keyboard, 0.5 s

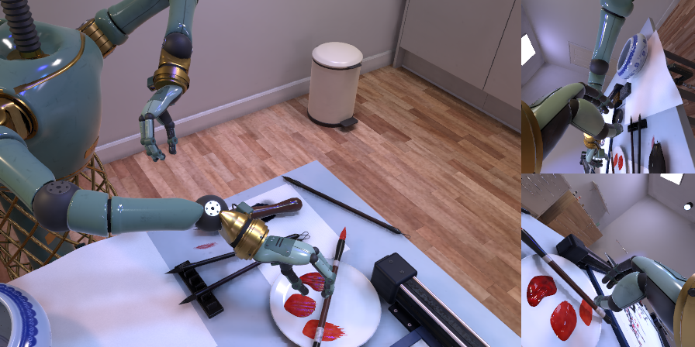R 89 620 442, 43 87 -25, 84 -48 -26, 24, tips 12 20 105, 18 58 105, 4 57 105. L -167 527 666, 22 85 -48, 43 36 83, 30, tips 12 -18 104, 18 -61 106, 4 -60 105. Camera 693, 0 66 75, 100 -1 0

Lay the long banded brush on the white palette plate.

R> a52 r71 w10
